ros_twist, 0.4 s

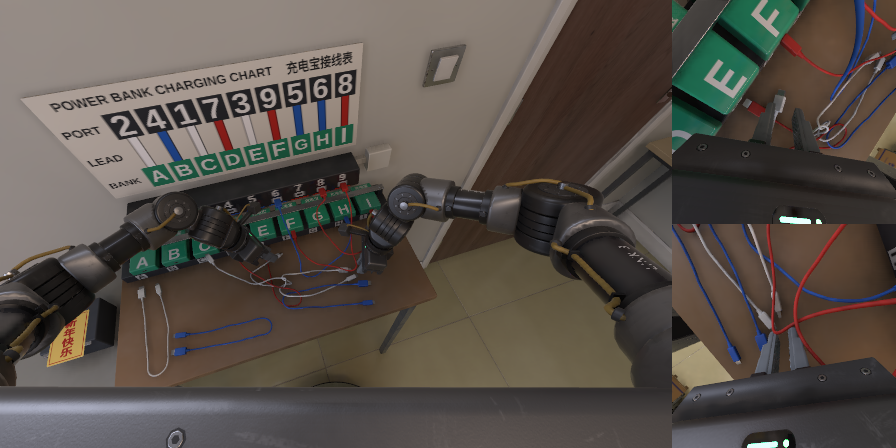R 481 -68 35, 0 24 -97, 100 -2 0, 14. L 510 181 48, 17 -41 -90, -74 -65 16, 25. Base. Head 0 56. Camera 122 0 770, 56 0 -83, 0 -100 0

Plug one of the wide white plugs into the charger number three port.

right_twist: {linear: {x: 0.007, y: 0.008, z: -0.012}, angular: {x: 0.00, y: 0.00, z: 0.02}}
right_gripper: {position: 0.014}
left_twist: {linear: {x: 0.005, y: 0.000, z: -0.010}, angular: {x: 0.02, y: 0.00, z: -0.06}}
left_gripper: {position: 0.025}
cmd_vel: {linear: {x: 0.000, y: 0.000}, angular: {z: 0.000}}
head: {pan: 0.00, tilt: 0.00}
